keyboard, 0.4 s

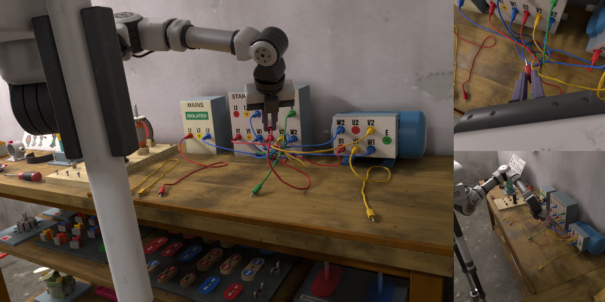R 87 196 931, -1 86 51, 100 1 1, 10. Base. Camera 343, -3 26 96, 99 11 0

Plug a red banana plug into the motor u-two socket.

> d92 r4 s18 i1 e13 x10
